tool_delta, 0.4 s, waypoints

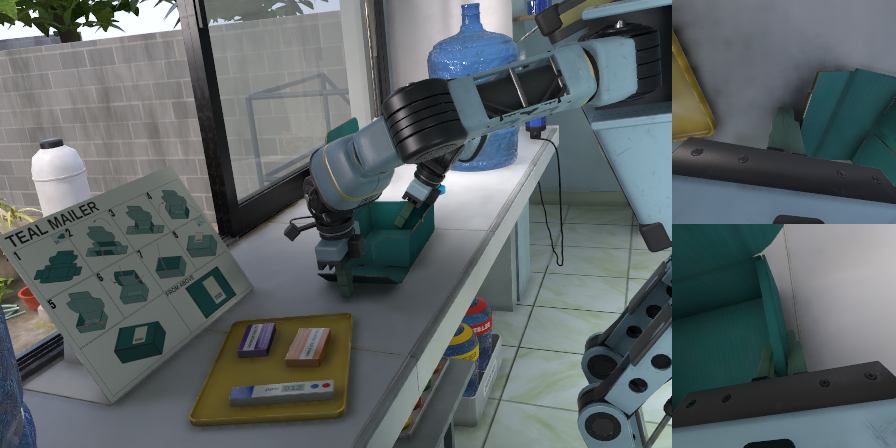R 102 498 1486, -52 83 20, 36 0 93, 9. L -37 506 1132, 5 99 11, 37 -12 92, 0. Base. Camera 524, -4 31 95, 99 11 0

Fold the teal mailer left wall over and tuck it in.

R498500506500501501498 L506542495484500500501 B500500500
